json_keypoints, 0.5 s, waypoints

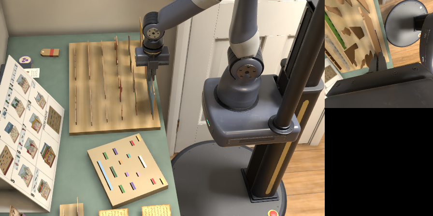R 369 -51 150, 0 0 -100, -100 1 0, 2. Base. Camera 561 1105 1283, -14 -66 -74, -99 14 6
{"arm": {"points": [368.5, -51.0, 269.9, 379.9, -50.8, 149.9, 357.5, -50.6, 149.9]}, "base": [0.0, 0.0, 0.000]}

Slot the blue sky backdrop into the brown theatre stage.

{"arm": {"points": [396.9, 6.0, 329.9, 406.1, 1.8, 209.9, 387.8, 10.0, 209.9]}, "base": [-0.2, 0.2, 0.000]}
